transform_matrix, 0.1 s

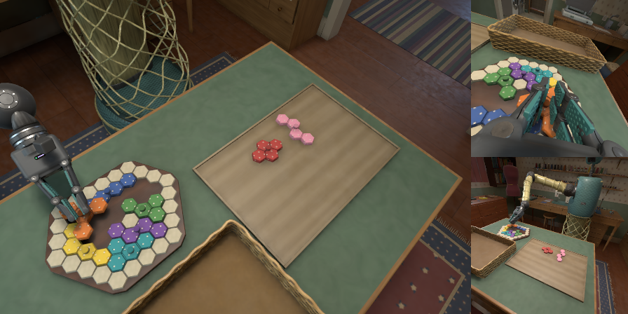R 769 -632 91, 85 -14 -51, -16 -99 0, 13. Camera 1124 -614 676, -31 43 -85, 74 67 7
matrix: 0.508 -0.165 0.846 0.769 -0.082 -0.986 -0.143 -0.632 0.858 0.003 -0.514 0.091; gripper: 0.013

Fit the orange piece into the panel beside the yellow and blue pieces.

matrix: 0.508 -0.165 0.846 0.770 -0.082 -0.986 -0.144 -0.632 0.858 0.004 -0.514 0.089; gripper: 0.008
